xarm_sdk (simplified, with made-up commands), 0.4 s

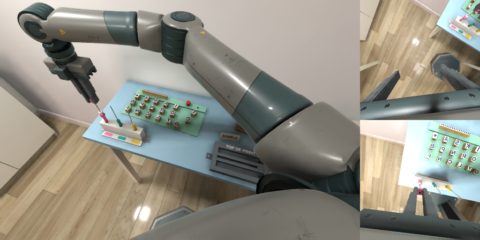R 625 149 221, 0 0 -100, -54 -84 0, 16. L 424 458 389, 0 0 -100, 0 -100 0, 128. Base. Camera 126 -22 633, 56 -21 -80, -35 -94 0
right.set_servo_cartesian([625.0, 149.0, 221.3, 179.9, 0.2, -32.8])
right.set_gripper_position(104)
left.set_servo_cartesian([424.0, 458.0, 389.4, 180.0, 0.1, 0.1])
left.set_gripper_position(850)
base.move(0.0, 0.0, 0.0)

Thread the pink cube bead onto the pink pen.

right.set_servo_cartesian([625.0, 149.4, 216.1, 179.9, 0.1, -32.8])
right.set_gripper_position(65)
left.set_servo_cartesian([423.8, 458.0, 389.4, 180.0, 0.0, 0.0])
base.move(0.1, 0.1, 0.0)
